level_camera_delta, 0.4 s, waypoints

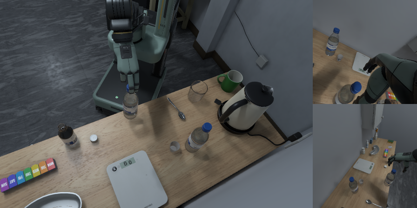R -22 578 437, 0 100 0, 24 0 -97, 82, tips 16 -3 124, 24 93 126, 6 96 125, -10 40 67. Camera 840, 10 86 51, 99 -12 0

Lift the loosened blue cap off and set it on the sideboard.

R500522499500545500471t500514500i500487500m500485500r500499500
